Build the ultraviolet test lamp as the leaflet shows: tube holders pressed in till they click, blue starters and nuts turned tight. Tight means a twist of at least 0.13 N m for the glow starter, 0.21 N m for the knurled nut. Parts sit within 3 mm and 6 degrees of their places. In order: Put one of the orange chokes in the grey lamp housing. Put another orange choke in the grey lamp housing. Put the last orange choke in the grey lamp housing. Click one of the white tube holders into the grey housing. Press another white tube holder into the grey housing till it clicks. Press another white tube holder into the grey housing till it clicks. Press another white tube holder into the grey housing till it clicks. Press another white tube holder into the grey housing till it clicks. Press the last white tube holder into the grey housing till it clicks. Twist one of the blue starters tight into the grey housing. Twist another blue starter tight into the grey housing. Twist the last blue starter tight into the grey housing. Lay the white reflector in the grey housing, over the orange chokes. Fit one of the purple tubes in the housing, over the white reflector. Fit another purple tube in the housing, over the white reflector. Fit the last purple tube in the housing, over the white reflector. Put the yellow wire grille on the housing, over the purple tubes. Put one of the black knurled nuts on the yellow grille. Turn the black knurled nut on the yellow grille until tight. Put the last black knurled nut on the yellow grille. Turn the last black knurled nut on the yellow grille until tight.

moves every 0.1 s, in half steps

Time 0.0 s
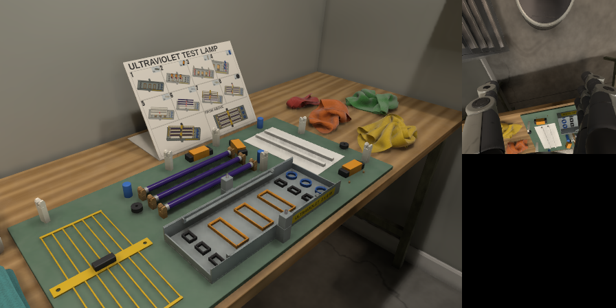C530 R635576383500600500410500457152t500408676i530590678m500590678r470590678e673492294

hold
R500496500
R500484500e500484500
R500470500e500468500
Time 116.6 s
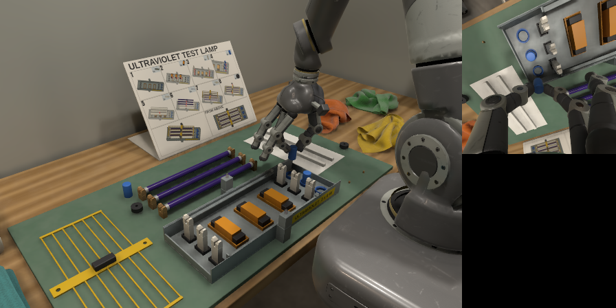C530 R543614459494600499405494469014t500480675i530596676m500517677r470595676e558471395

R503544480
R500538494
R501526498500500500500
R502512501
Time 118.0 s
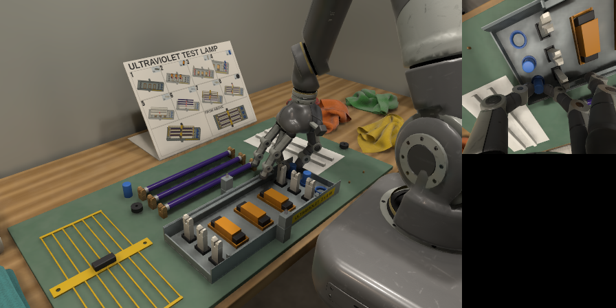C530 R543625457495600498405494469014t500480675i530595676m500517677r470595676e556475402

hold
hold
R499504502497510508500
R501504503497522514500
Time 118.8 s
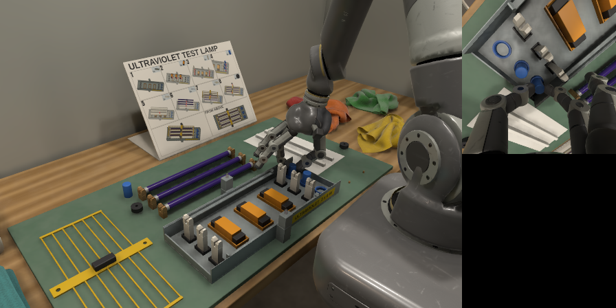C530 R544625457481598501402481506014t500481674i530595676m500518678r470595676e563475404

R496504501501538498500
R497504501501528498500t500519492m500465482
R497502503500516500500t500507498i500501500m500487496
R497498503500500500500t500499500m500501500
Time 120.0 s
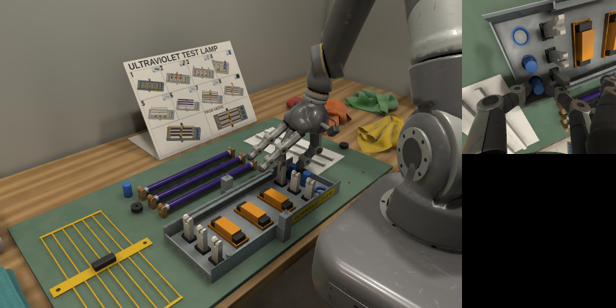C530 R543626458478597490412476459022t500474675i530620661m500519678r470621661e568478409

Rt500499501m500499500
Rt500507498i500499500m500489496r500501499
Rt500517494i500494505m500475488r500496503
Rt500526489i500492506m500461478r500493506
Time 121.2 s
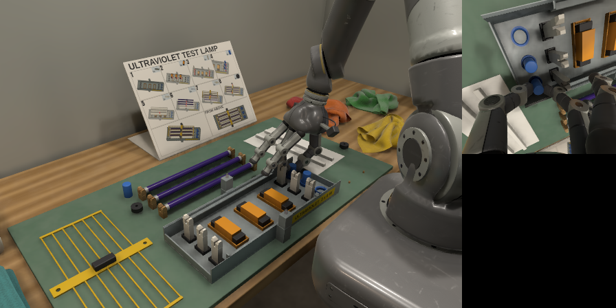C530 R543626458478597490412476460015t500478674i530600673m500516677r470603673e568478409

R503498499501520498500i500493503r500496502
R503498499501532498500
R503498499501540496500r500496502
R503498499499544496500
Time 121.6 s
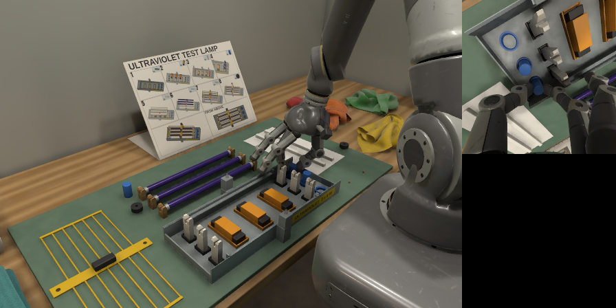C530 R543626458479598497404478483014t500478674i530595676m500516677r470599675e566476407

R503496499499544496500
R503496499499544496500r500498501
R503496499499544496500e471492481
R503496499499536496500
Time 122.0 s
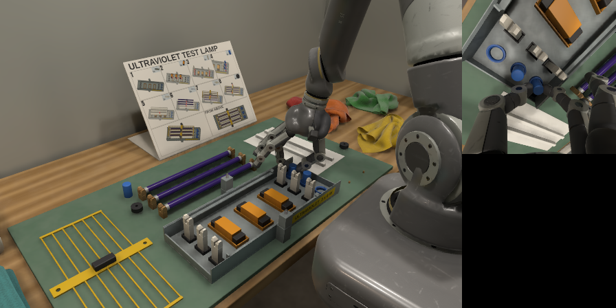C530 R543626458481598502403481515014t500478675i530595676m500515677r470597676e561475404

R503494499501526496500t500520492m500468483
R502492501t500507498m500489496
R502490501501500498500t500499500m500501500r500501500
R502490501500482500500t500498500m500502500
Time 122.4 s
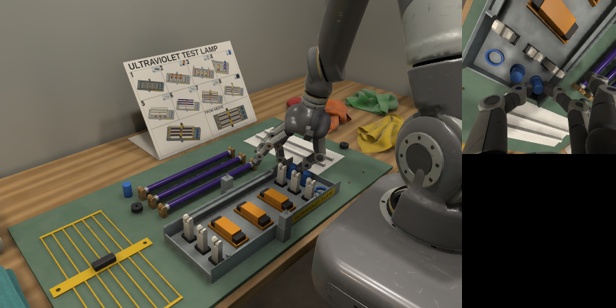C530 R543625457482598504404482520018t500476675i530595676m500517678r470598676e559474402

R499492502499462504500t500497499m500502499
R499496502498440506500m500501499
R502502501499426508500i500502499m500502500r500501499
R502506501499434508500t500501500
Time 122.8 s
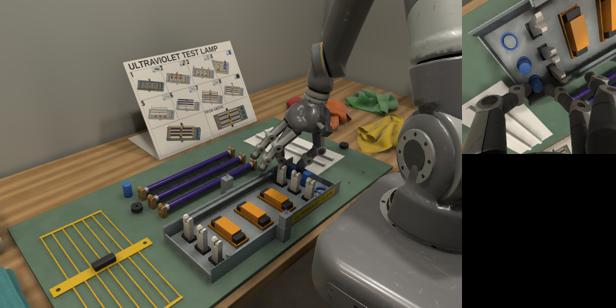C530 R544625458478597494406477474022t500474674i530595675m500519678r470598675e565475405

R500510500498452506500t500501502i500530481m500497501r500527481
R499508502499476502500
R499504502500494500500t500502501m500501500r500520485
Rt500505500
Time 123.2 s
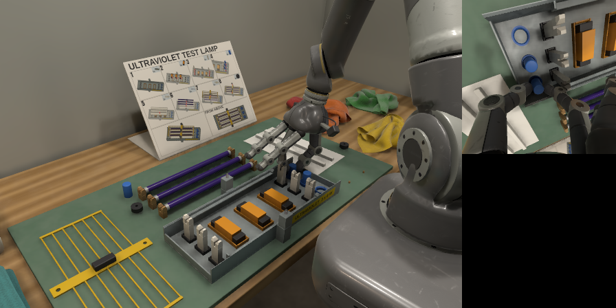C530 R543626458478597490412476459021t500475676i530624658m500519678r470624658e567478409

Rt500505500
Rt500505498i500499501m500490497r500500501
Rt500512495i500494505m500478491r500494505
Rt500519491i500493506m500468485r500493506
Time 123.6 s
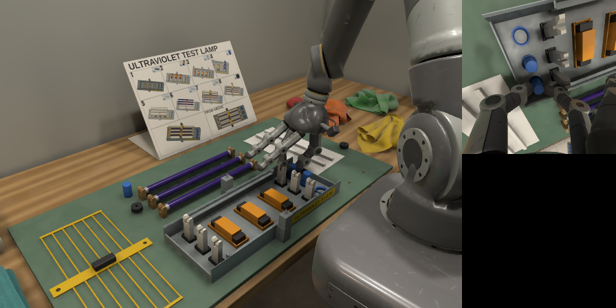C530 R543626458478597490412476459016t500478676i530621660m500517677r470620661e567478409

Rt500520491i500492506m500469485r500490508
Ri500492506r500494505
Ri500492506r500496503
Ri500492505r500498501
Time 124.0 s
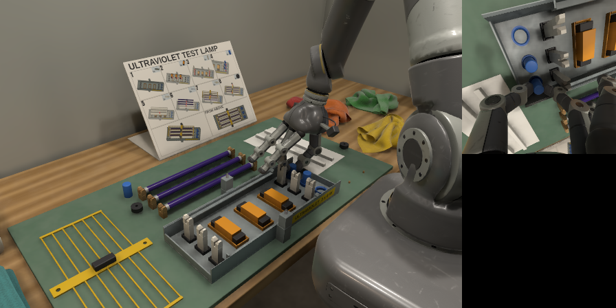C530 R543626458478597490412476459015t500478675i530613666m500517677r470611668e567478409

Ri500492505r500498501
Ri500492505r500498501
Ri500492505r500495503
R501496498i500492505r500494503
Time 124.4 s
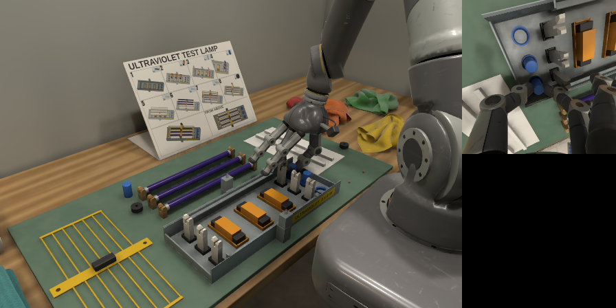C530 R543626458478597490412476459015t500478675i530602673m500517677r470606671e567478409

hold
Ri500497501r500496502
Rt500521491i500499500m500467484r500495503
Rt500524489m500464480r500495503
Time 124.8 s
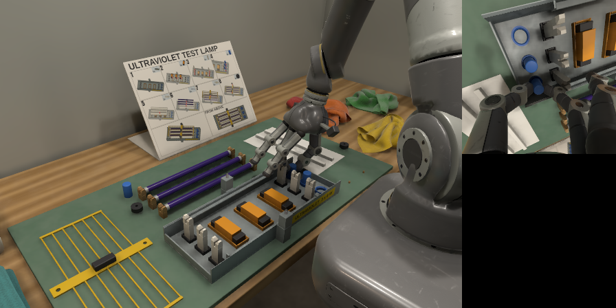C530 R543626458478597490412476459015t500478675i530598675m500516677r470600674e567478409

Rt500527487i500498501m500460477
R501496498500504500500t500528486i500497501m500458475r500499500
R501496498500514500500
R503496499501526498500r500499500
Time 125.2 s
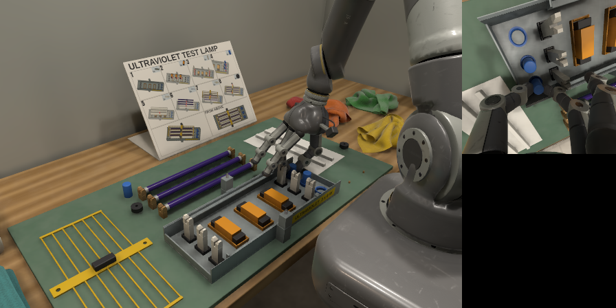C530 R543626458478597492409477466015t500478675i530595676m500516677r470597675e567477408

R501496498501536496500m500459476r500498501
R501496498501542496500
R501494498499544496500
R501494498499546496500
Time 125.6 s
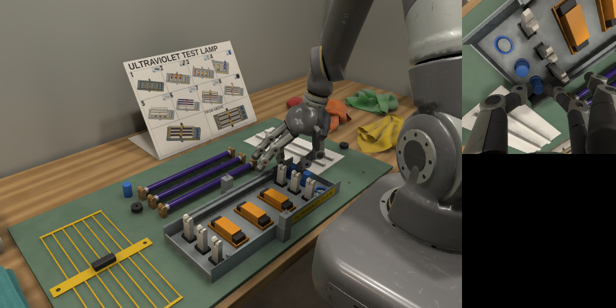C530 R543626458479598498403479491014t500478675i530595676m500516677r470596676e564476405

R501494498499546496500
R501492498499540496500
R501492498499530496500
R501494498501520498500
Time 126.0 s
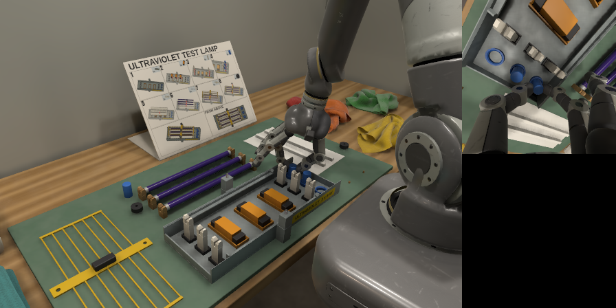C530 R543626457483598504404482520014t500478675i530595676m500516677r470595676e560474402

hold
hold
R499494502498500499500t500521491m500467483r500499500
R499494502498498499500t500507498m500488496r500499500
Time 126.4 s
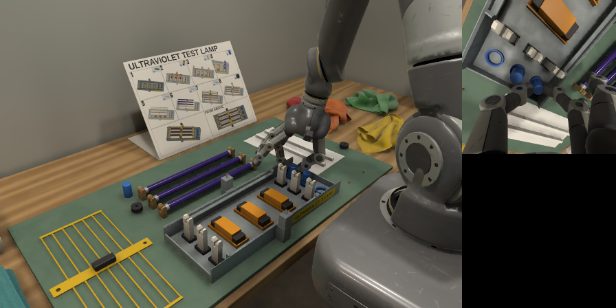C530 R543626457483598504404482522015t500478675i530595676m500516678r470595677e560474402

R500494500500498500500t500499500m500501500r500501500
R500490500t500498500m500502500r500501500
R500484500500500500500t500497499m500503499
R500474500m500502499
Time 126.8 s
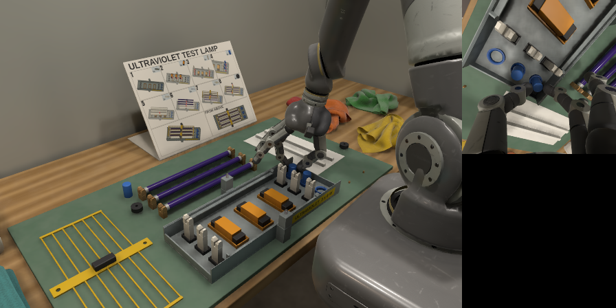C530 R543624457483598504404482521020t500475676i530595676m500518678r470596676e560473401

R494460498498498499500t500498500
R484448496499494497500t500496500i500512494m500507500r500512493
R460452492501484498500t500497501i500517491m500508501r500520488
R433464486499474497500t500497501i500517490r500520487
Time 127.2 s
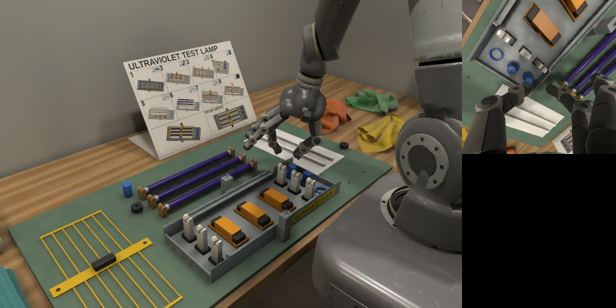C530 R537613456483599503402483512030t500472675i530607670m500526678r470610668e560469393

R407480481499462496500i500516489r500516489e465500485
R388494479499454496500i500514490m500501500r500511492e455508496
R382500475499454496500i500510492r500507494
R381500476501454498500
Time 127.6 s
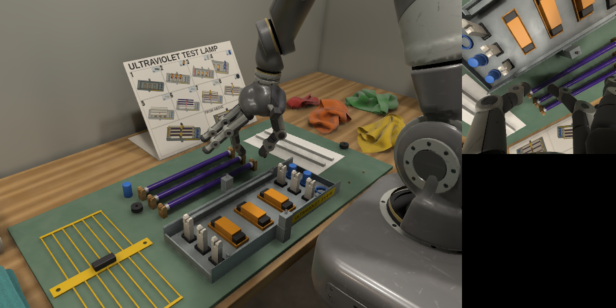C530 R512611451487599497403487478033t500471676i530623659m500527678r470622660e551470391

R381500476501452498500i500503498r500503497
R380500474501452496500r500505496
R379500476501452496500
R379500476503452499500r500503497
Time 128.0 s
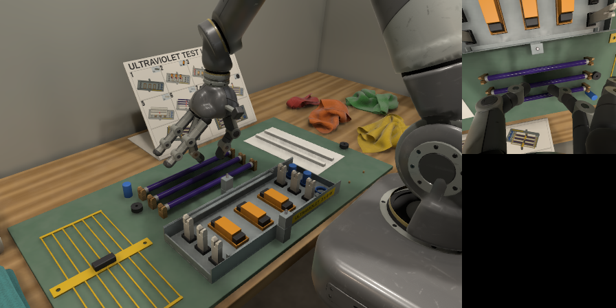C530 R486611446492599494418490444033t500471676i530624658m500527678r470625657e539475393

R381500476503452499500i500501499
R382498475503452499500
R380500474503454499500e439538504
R381502476503454499500i500502498e435544502
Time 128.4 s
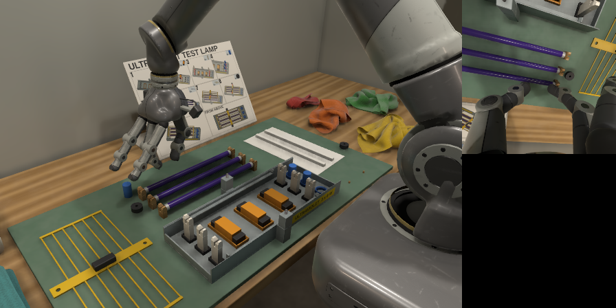C530 R459611440496600493444492418033t500471676i530623658m500527678r470625657e526483395

R387504477503456499500
R401510479504460501500
R427520484504470501500
R453528489502482501500
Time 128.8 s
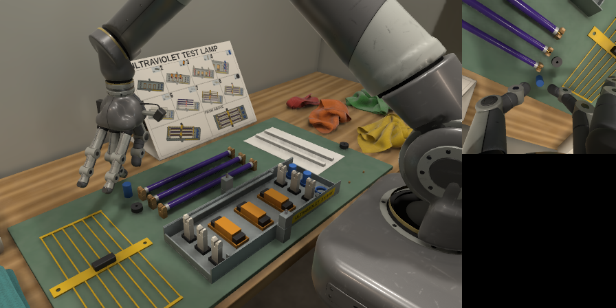C530 R440615436499600494468494405033t500471676i530623659m500527678r470625656e514494396

R478526496501492503500
R494518500
R500510500
R500502500500500500500
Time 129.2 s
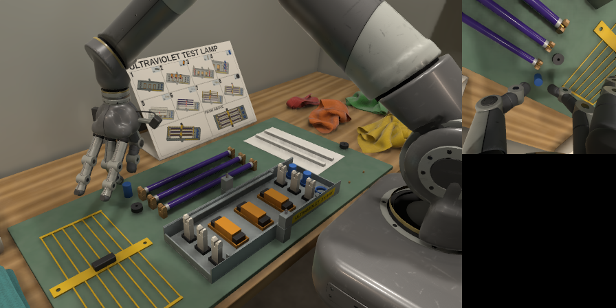C530 R438618436498600495470494405033t500471676i530623659m500527678r470625656e512497397

R500500500
hold
hold
hold
R500508500
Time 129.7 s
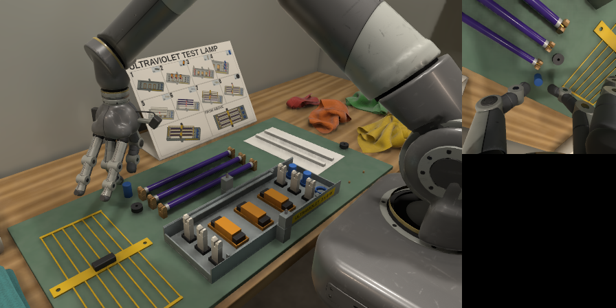C530 R438618436498600495470494405033t500471676i530623659m500527678r470625656e511497397

R501516498
R501528498
R499534497t500505500i500502498m500496500
R500528500m500495500
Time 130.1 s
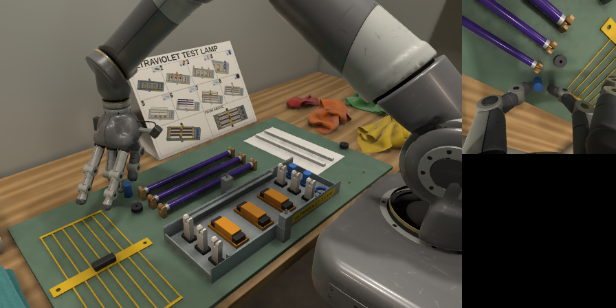C530 R438624435499600494470494405032t500472676i530623659m500527678r470625656e510500398

R500514500t500505500m500495500
R500506500t500505500m500495500
Rt500505500m500495500
R500500500t500505500m500495500
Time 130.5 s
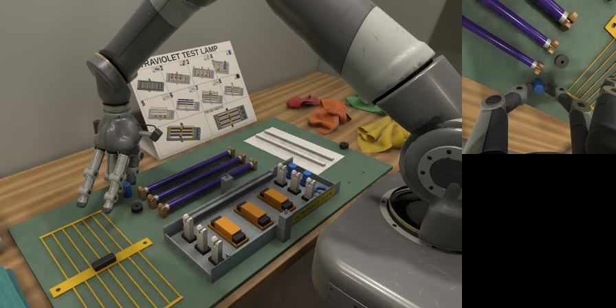C530 R438626435498600495470494405019t500478676i530622660m500520678r470625656e509501399

Rt500501500m500499500
Rt500510496i500501499m500483493r500496503
Rt500521490i500497502m500467483r500493506
Rt500529485i500494505m500457475r500493506
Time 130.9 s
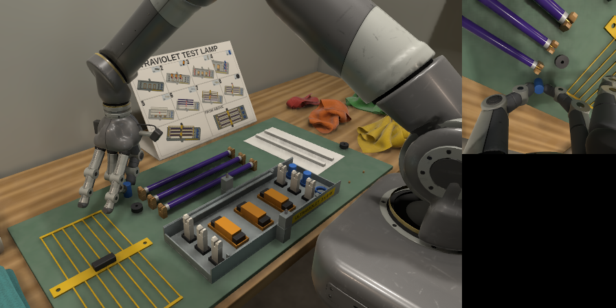C530 R438626435498600495470494405015t500480676i530620661m500518677r470622659e509501399

Ri500493506r500492506
R500496500i500494504r500492506
R500486500i500495503r500492506
R500474500t500527487i500495503r500492505
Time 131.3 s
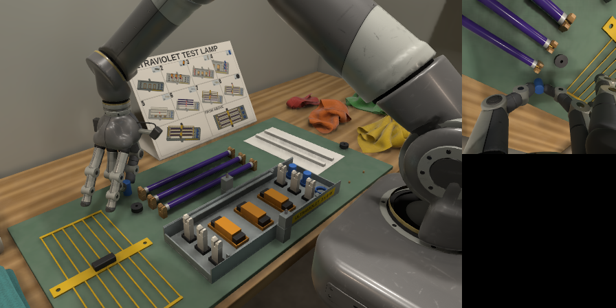C530 R438624435498600495470494405014t500481675i530609669m500518677r470611668e510500398

R502454501i500493504r500492505
R502434501i500492504r500492505
R513428500i500493504r500492505
R528434499i500494503r500492504
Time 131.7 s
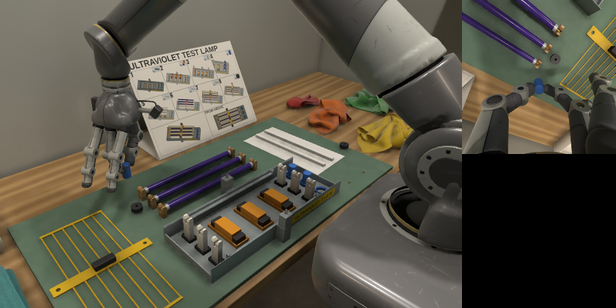C530 R440610435498600495470495405014t500481675i530601673m500518677r470601674e514493396

R557452501i500494503r500495502
R583470504500498500500
R604486506i500496501r500497501
R617496506e561452484
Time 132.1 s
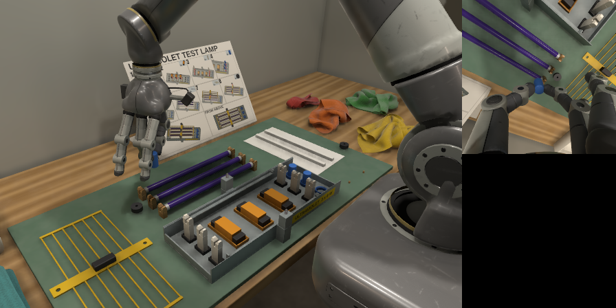C530 R456605436497600495471495404014t500481675i530596676m500518677r470597675e527482393

R621500505
R622498503
R624500504499498497500
R621500505
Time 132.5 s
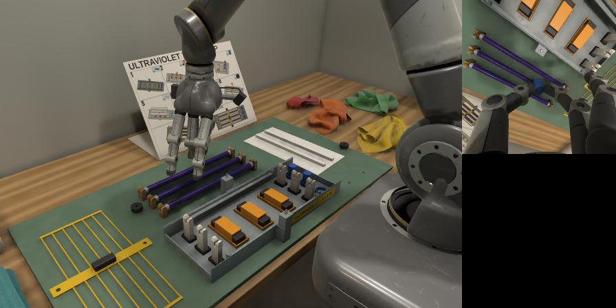C530 R487605437498600495472495404014t500481675i530594676m500518677r470595676e541473389

R621500505
R622500503
R622500503
R621500505498498499500
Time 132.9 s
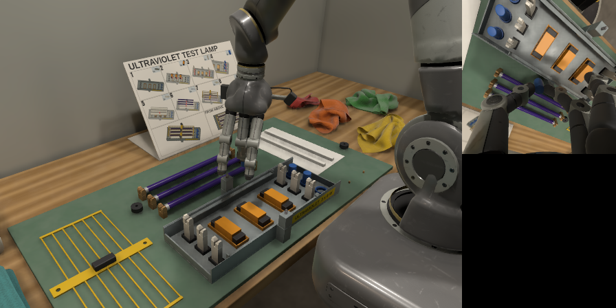C530 R514605438498600495473494404014t500481675i530594676m500518677r470595676e554467384

R621500505
R621500505
R621498505501500498500
R619500505
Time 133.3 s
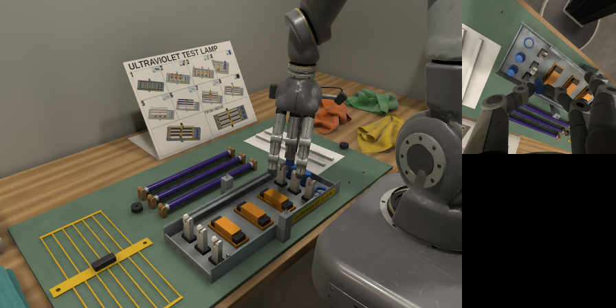C530 R541604439497600495473494404014t500481675i530594676m500518677r470595676e564464379

R607508504
R590518505499498497500
R562534505
R535550502
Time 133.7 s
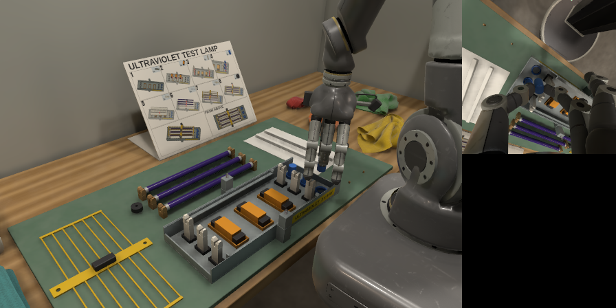C530 R559610440498600494474494404014t500481675i530594676m500518677r470595676e568464381

R515556501
R504552499
R500538500e505514534
R500524500e509508522
